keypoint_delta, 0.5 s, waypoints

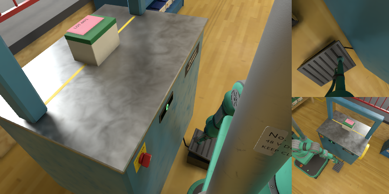R 224 1101 654, -11 95 30, -59 -31 74, 40. Camera 1247, -6 73 68, 100 8 0

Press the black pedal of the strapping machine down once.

R493544504500500501500500501
